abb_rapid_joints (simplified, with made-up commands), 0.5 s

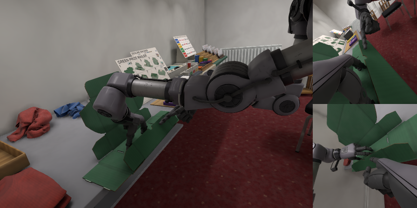R joints 1 3 116 64 -76 62, 465 -60 866, -12 99 1, 83 10 -54, 0, tips 31 82 89, 30 144 96, 5 40 64, -11 38 58, -27 36 55. L joints 56 -15 38 30 -88 -91, 635 3 795, 11 -5 -99, 20 98 -3, 96, tips 15 12 123, 25 -101 126, 5 -106 125, -11 -40 66, -27 -38 59. Torso joints 366. Base. Camera 394 534 1150, 25 -90 -36, -97 -23 -11
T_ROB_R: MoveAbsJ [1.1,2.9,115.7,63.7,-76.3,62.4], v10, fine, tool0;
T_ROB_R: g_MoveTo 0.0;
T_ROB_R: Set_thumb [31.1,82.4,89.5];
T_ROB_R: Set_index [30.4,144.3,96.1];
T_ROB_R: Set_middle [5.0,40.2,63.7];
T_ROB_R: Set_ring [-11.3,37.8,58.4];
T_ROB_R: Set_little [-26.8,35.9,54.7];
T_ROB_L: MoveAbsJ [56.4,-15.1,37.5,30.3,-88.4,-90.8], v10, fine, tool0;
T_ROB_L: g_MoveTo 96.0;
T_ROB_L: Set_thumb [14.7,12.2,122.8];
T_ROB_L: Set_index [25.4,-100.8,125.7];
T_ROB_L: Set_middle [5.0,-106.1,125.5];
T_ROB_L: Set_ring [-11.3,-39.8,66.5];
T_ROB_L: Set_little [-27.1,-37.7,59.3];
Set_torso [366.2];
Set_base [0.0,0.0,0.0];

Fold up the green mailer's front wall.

T_ROB_R: MoveAbsJ [7.3,3.2,109.6,60.8,-83.7,63.3], v60, fine, tool0;
T_ROB_R: Set_thumb [30.6,82.6,88.7];
T_ROB_R: Set_index [31.0,146.2,92.7];
T_ROB_R: Set_middle [5.0,40.7,63.9];
T_ROB_R: Set_ring [-10.8,37.8,58.3];
T_ROB_R: Set_little [-27.0,35.8,54.8];
T_ROB_L: MoveAbsJ [55.3,-15.3,37.8,29.1,-88.4,-91.2], v20, fine, tool0;
T_ROB_L: g_MoveTo 84.7;
T_ROB_L: Set_thumb [15.8,6.6,123.8];
T_ROB_L: Set_index [24.4,-91.6,127.7];
T_ROB_L: Set_middle [5.0,-104.8,125.9];
T_ROB_L: Set_ring [-11.3,-39.8,66.4];
T_ROB_L: Set_little [-26.9,-37.4,60.0];
Set_torso [365.3];
Set_base [0.1,-0.1,0.0];
